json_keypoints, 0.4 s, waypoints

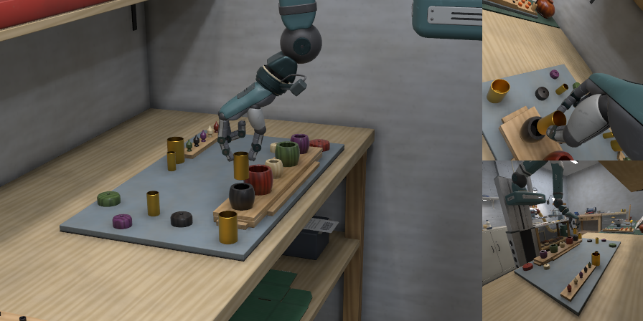R 453 166 141, 0 0 -100, 93 36 0, 13, tips 15 27 124, 16 66 125, 6 44 63. Base. Camera -90 1494 623, 36 -88 -33, -93 -37 -2
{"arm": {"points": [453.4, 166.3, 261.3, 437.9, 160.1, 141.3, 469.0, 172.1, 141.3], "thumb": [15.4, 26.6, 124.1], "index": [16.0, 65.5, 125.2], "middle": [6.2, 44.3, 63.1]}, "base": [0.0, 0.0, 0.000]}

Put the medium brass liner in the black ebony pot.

{"arm": {"points": [451.9, 170.4, 260.2, 442.6, 166.5, 140.2, 461.3, 173.8, 140.2], "thumb": [16.3, 37.3, 121.2], "index": [17.2, 55.3, 122.4], "middle": [6.2, 44.4, 63.0]}, "base": [-0.1, 0.0, 0.001]}
